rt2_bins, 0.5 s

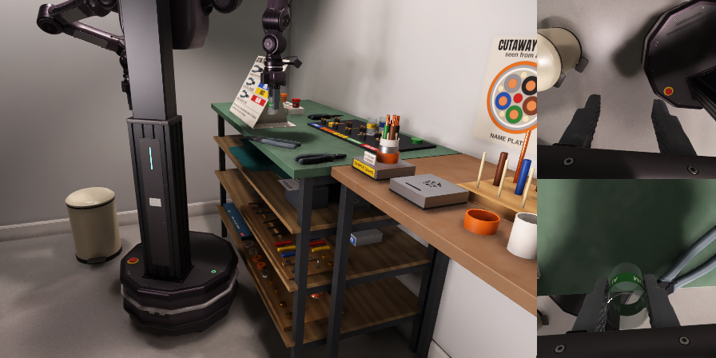R -27 -420 968, 0 0 -100, -85 -52 0, 33. L 229 278 882, 0 -1 -100, -50 -87 1, 50. Base. Camera -1350 -654 1187, 92 17 -35, 19 -98 2

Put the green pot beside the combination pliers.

0 129 128 104 130 128 129 185 128 129 128 128 128 128 139 128 128 128
